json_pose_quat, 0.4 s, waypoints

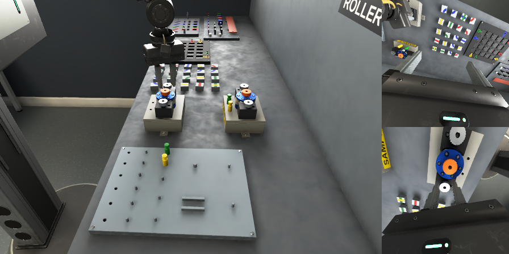R 516 44 89, 0 0 -100, -94 -35 0, 31. L 590 230 332, 0 0 -100, 0 100 0, 110. Base. Camera 573 -646 449, 2 79 -62, 100 -3 -2
{"right": {"position": [0.516, 0.044, 0.089], "rotation": [0.000, 0.823, -0.569, 0.001], "gripper": 0.031}, "left": {"position": [0.590, 0.230, 0.332], "rotation": [0.000, 0.000, -1.000, 0.000], "gripper": 0.110}, "base": [0.000, 0.000, 0.000]}

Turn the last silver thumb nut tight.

{"right": {"position": [0.516, 0.043, 0.089], "rotation": [0.000, 0.995, -0.095, 0.001]}, "left": {"position": [0.590, 0.229, 0.332]}}
